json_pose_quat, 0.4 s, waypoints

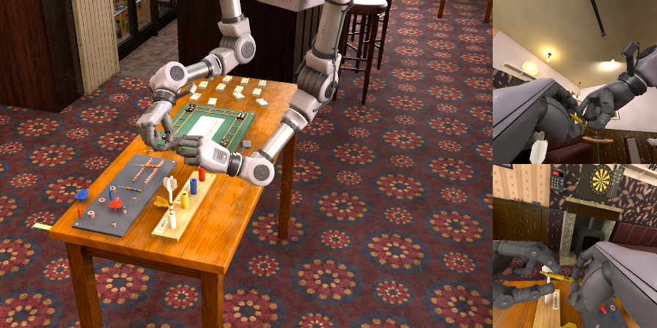R 430 -21 190, 15 46 -88, 98 4 19, 0, tips 15 37 108, 21 54 110, 5 45 63, -12 43 56, -28 40 51. L 407 18 207, 43 -88 -20, -55 -7 -83, 18, tips 15 -31 124, 22 -63 125, 5 -63 125, -11 -40 66, -27 -38 59. Base. Camera 1217 1006 940, -63 -58 -52, -69 73 2
{"right": {"position": [0.430, -0.021, 0.190], "rotation": [0.102, -0.653, -0.716, -0.227], "gripper": 0.000, "thumb": [0.015, 0.037, 0.108], "index": [0.021, 0.054, 0.110], "middle": [0.005, 0.045, 0.063], "ring": [-0.012, 0.043, 0.056], "little": [-0.028, 0.040, 0.051]}, "left": {"position": [0.407, 0.018, 0.207], "rotation": [0.032, 0.373, -0.681, 0.630], "gripper": 0.018, "thumb": [0.015, -0.031, 0.124], "index": [0.022, -0.063, 0.125], "middle": [0.005, -0.063, 0.125], "ring": [-0.011, -0.040, 0.066], "little": [-0.027, -0.038, 0.059]}, "base": [0.000, 0.000, 0.000]}

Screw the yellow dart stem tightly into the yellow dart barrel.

{"right": {"rotation": [0.097, -0.656, -0.714, -0.225], "thumb": [0.017, 0.044, 0.104], "index": [0.021, 0.048, 0.106], "middle": [0.005, 0.045, 0.065]}, "left": {"position": [0.407, 0.017, 0.208], "rotation": [0.028, 0.371, -0.682, 0.629], "gripper": 0.009, "thumb": [0.015, -0.034, 0.124], "index": [0.022, -0.058, 0.125], "middle": [0.005, -0.058, 0.125], "ring": [-0.012, -0.040, 0.066]}}
